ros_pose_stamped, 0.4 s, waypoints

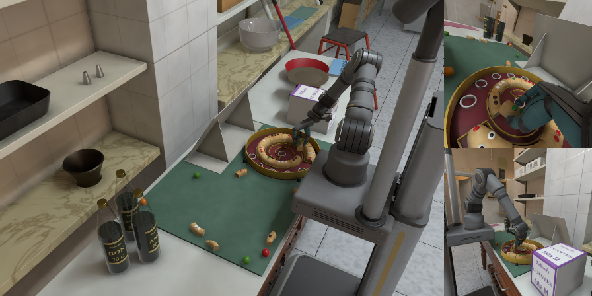R 287 -226 73, -19 35 -92, 89 46 -1, 9, tips 13 25 104, 13 55 105, 6 38 53. Base. Camera -60 1059 1045, 39 -69 -61, -87 -49 0
pose: {position: {x: 0.2871, y: -0.2263, z: 0.0729}, orientation: {x: -0.510, y: -0.836, z: -0.103, w: 0.175}}
gripper: {position: 0.0093}
thumb: {thumb_x: 0.0131, thumb_y: 0.0248, thumb_z: 0.1038}
index: {index_x: 0.0132, index_y: 0.0555, index_z: 0.1052}
middle: {middle_x: 0.0056, middle_y: 0.0378, middle_z: 0.0525}
base: {forward: 0.0000, left: 0.0000, turn_left: 0.000}

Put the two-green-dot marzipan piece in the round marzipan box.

pose: {position: {x: 0.2870, y: -0.2239, z: 0.0526}, orientation: {x: -0.514, y: -0.834, z: -0.100, w: 0.172}}
gripper: {position: 0.0000}
thumb: {thumb_x: 0.0140, thumb_y: 0.0362, thumb_z: 0.1004}
index: {index_x: 0.0147, index_y: 0.0435, index_z: 0.1012}
middle: {middle_x: 0.0056, middle_y: 0.0374, middle_z: 0.0529}
base: {forward: 0.0000, left: -0.0002, turn_left: 0.000}
